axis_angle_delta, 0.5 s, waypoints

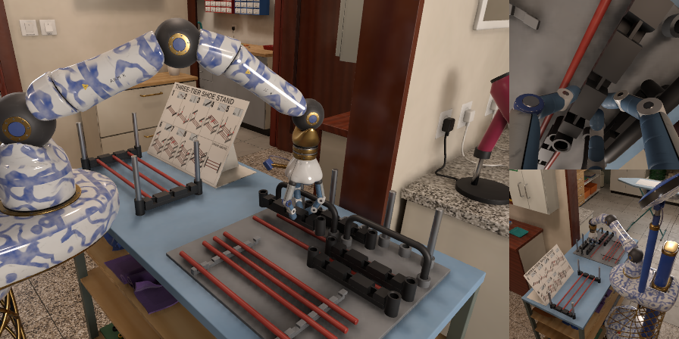R 578 -285 876, 0 0 -100, 100 1 0, 23, tips 0 -27 147, 12 11 143, -12 11 143. Base. Camera -102 -852 1366, 62 68 -40, 74 -67 2

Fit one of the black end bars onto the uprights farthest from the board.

position: -0.3 0.9 1.9; rotation: 0.04 -0.04 -1.00 3.5; gripper: 0.8; thumb: 0.0 1.9 -0.8; index: -0.9 -0.9 -0.6; middle: 0.9 -0.9 -0.6
base: 0.0 0.0 0.0
